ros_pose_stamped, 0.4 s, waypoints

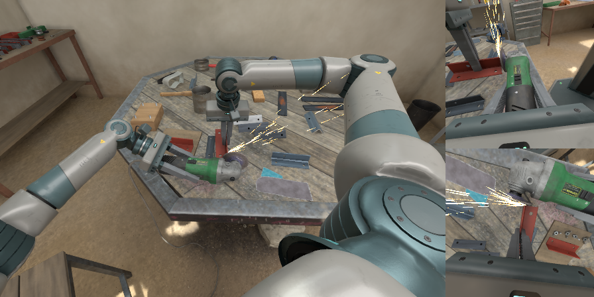R 527 -395 127, 11 -7 -99, 59 81 1, 3. L 494 -245 104, -61 -60 -51, -70 71 0, 60. Base. Head -39 44. Camera 122 -55 603, 56 -45 -70, -62 -78 0
right_pose: {position: {x: 0.5274, y: -0.3946, z: 0.1272}, orientation: {x: 0.308, y: 0.949, z: -0.016, w: 0.062}}
right_gripper: {position: 0.0033}
left_pose: {position: {x: 0.4944, y: -0.2450, z: 0.1035}, orientation: {x: 0.329, y: -0.805, z: 0.187, w: 0.457}}
left_gripper: {position: 0.0597}
base: {forward: 0.0000, left: 0.0000, turn_left: 0.000}
head: {pan: -0.673, tilt: 0.766}

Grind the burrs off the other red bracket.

right_pose: {position: {x: 0.5242, y: -0.3921, z: 0.1332}, orientation: {x: 0.312, y: 0.948, z: -0.015, w: 0.063}}
right_gripper: {position: 0.0004}
left_pose: {position: {x: 0.4966, y: -0.2474, z: 0.1089}, orientation: {x: 0.338, y: -0.799, z: 0.195, w: 0.457}}
left_gripper: {position: 0.0496}
base: {forward: -0.0004, left: 0.0002, turn_left: 0.000}
